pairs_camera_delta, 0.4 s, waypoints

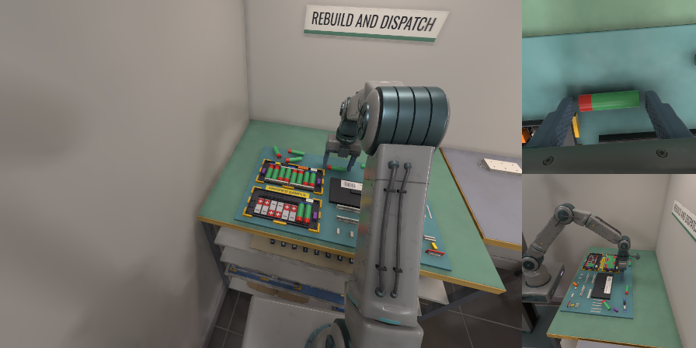R 279 -31 801, 1 70 71, 97 17 -18, 75. Base. Camera 585, 0 -70 -72

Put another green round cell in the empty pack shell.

position x=+1 y=+0 z=+0 grip=-20
